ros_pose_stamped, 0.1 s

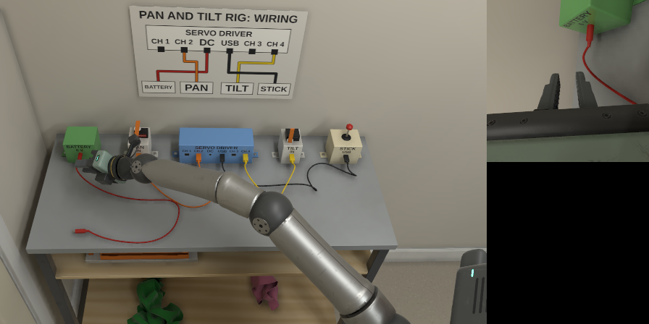R 931 89 94, 88 23 -41, -28 -45 -85, 22. Camera 88 599 1154, 36 -57 -74, -80 -60 7
pose: {position: {x: 0.9308, y: 0.0895, z: 0.0936}, orientation: {x: -0.750, y: 0.380, z: -0.406, w: 0.359}}
gripper: {position: 0.0221}

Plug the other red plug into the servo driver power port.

pose: {position: {x: 0.9103, y: 0.1117, z: 0.0978}, orientation: {x: -0.828, y: 0.279, z: -0.359, w: 0.327}}
